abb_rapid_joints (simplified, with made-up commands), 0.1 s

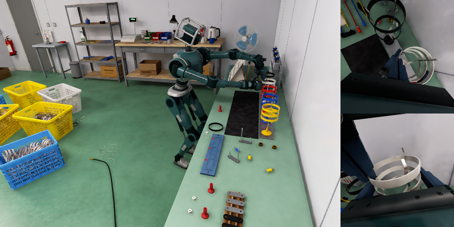R joints 76 -1 -96 51 -36 -16 120, 702 148 169, 78 62 -8, 63 -78 0, 106. L joints 97 5 -92 43 66 -100 99, 650 162 213, 21 45 -87, 90 -43 0, 1. Torso joints 359. Base. Camera 1043 -1742 887, -52 71 -47, 83 56 -6
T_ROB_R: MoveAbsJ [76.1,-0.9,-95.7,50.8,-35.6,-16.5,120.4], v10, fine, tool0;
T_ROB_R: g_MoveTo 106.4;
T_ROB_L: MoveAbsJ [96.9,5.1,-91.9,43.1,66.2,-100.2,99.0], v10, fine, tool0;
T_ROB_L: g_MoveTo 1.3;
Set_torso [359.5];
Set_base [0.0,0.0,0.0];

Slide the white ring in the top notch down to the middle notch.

T_ROB_R: MoveAbsJ [76.0,-0.9,-95.6,50.7,-35.8,-16.4,120.5], v10, fine, tool0;
T_ROB_R: g_MoveTo 98.5;
T_ROB_L: g_MoveTo 0.0;
Set_base [0.1,-0.1,0.0];
